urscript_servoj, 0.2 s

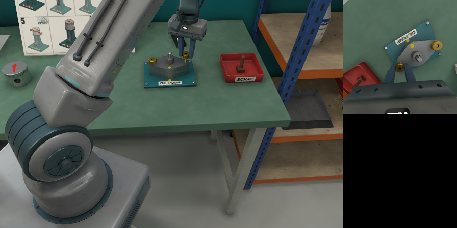R joints 29 45 35 93 -30 52 -164, 614 -48 88, 1 0 -100, -3 100 0, 25. Torso joints 520. Base. Camera -134 -303 625, 64 26 -73, 38 -92 0
servoj([0.4975, 0.7769, 0.6067, 1.6200, -0.5302, 0.9088, -2.8612])
rq_move(198)
set_torso([0.520])
set_base([0.000, 0.000, 0.0000])

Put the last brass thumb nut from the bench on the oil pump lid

servoj([0.5050, 0.7936, 0.6234, 1.6248, -0.5573, 0.9019, -2.9028])
rq_move(255)
set_base([0.000, 0.000, 0.0002])
